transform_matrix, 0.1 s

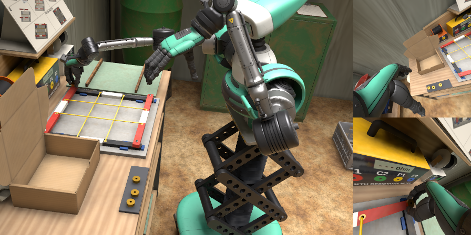R 699 -279 920, 1 0 -100, 57 -83 1, 15, tips 15 33 124, 24 62 125, 6 63 125, -10 40 59, -21 41 53. L 413 323 1268, 0 0 -100, -100 0 0, 96, tips 15 12 123, 21 -106 124, 4 -106 125, -13 -107 122, -28 -104 102. Base. Camera 589 1151 1701, -20 -81 -55, -98 18 9
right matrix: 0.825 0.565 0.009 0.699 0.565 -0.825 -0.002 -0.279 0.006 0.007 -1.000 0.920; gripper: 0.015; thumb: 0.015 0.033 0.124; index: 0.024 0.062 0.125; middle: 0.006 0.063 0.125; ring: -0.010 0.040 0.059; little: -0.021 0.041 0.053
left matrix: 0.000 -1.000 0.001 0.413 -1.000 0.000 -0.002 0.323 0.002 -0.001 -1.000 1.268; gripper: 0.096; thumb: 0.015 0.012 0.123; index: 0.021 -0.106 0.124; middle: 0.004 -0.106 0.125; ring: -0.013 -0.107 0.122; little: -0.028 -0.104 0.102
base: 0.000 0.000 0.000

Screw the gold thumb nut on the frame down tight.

right matrix: 0.951 0.309 -0.003 0.699 0.309 -0.951 -0.006 -0.278 -0.005 0.005 -1.000 0.920; gripper: 0.000; thumb: 0.017 0.047 0.119; index: 0.022 0.055 0.123; middle: 0.006 0.055 0.122; ring: -0.010 0.041 0.058; little: -0.021 0.041 0.052
left matrix: 0.000 -1.000 0.001 0.413 -1.000 0.000 -0.003 0.323 0.003 -0.001 -1.000 1.268
